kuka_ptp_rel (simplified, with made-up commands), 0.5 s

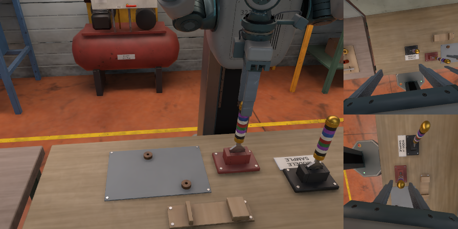R joints 144 28 -136 120 -51 60 164, 489 -166 957, 0 0 -100, 98 -22 0, 55. L joints 122 28 -89 97 -59 102 -108, 534 112 1103, 0 0 -100, 0 -100 0, 128. Torso joints 550. Camera 1049 -417 1333, -81 10 -57, 13 99 0

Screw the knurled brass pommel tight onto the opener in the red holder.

R: PTP_REL {A1 4.58, A2 0.60, A3 3.63, A4 -5.61, A5 6.30, A6 9.34, A7 -4.08}
R: GRIP(90.0)
L: PTP_REL {A1 -0.02, A2 -0.02, A3 -0.01, A4 -0.06, A5 -0.02, A6 0.01, A7 -0.05}
